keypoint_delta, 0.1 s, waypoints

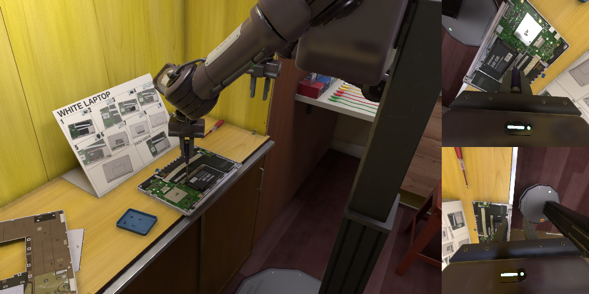R 149 454 1049, 0 100 1, 92 0 -38, 32. L -80 623 936, 0 100 0, -100 0 2, 15. Base. Camera 1501, 3 54 84, 100 -5 0

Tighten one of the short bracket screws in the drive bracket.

R500500500 L499502500516499494484500505 B500500500
